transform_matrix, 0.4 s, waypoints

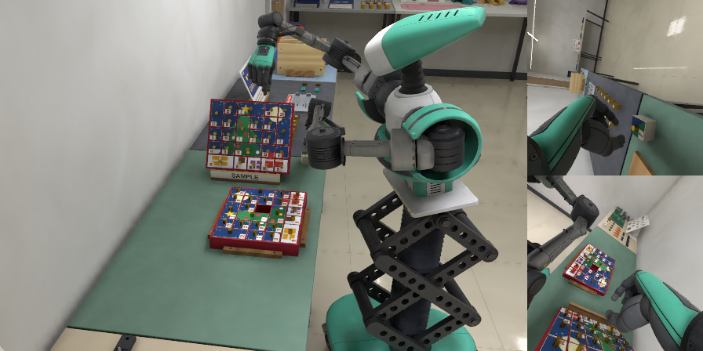R 441 -260 317, -1 0 -100, 36 93 0, 9, tips 15 30 124, 16 64 125, 7 43 74, -10 40 66, -21 39 59. L 277 -364 89, 41 -32 -85, 62 78 1, 10, tips 15 -29 125, 15 -65 126, 6 -44 74, -10 -40 66, -21 -40 59. Base. Camera 600 1300 826, -8 -88 -46, -100 10 0
right matrix: -0.933 0.360 -0.008 0.441 0.360 0.933 0.004 -0.260 0.009 0.001 -1.000 0.317; gripper: 0.009; thumb: 0.015 0.030 0.124; index: 0.016 0.064 0.125; middle: 0.007 0.043 0.074; ring: -0.010 0.040 0.066; little: -0.021 0.039 0.059
left matrix: -0.664 0.625 0.410 0.277 0.535 0.781 -0.322 -0.364 -0.522 0.005 -0.853 0.089; gripper: 0.010; thumb: 0.015 -0.029 0.125; index: 0.015 -0.065 0.126; middle: 0.006 -0.044 0.074; ring: -0.010 -0.040 0.066; little: -0.021 -0.040 0.059
base: 0.000 0.000 0.000

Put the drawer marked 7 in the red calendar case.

right matrix: -0.933 0.360 -0.008 0.441 0.360 0.933 0.005 -0.260 0.009 0.002 -1.000 0.317; thumb: 0.015 0.029 0.124; index: 0.015 0.063 0.125; middle: 0.006 0.043 0.074
left matrix: -0.665 0.623 0.411 0.277 0.532 0.782 -0.324 -0.363 -0.523 0.003 -0.852 0.048; ring: -0.010 -0.041 0.066
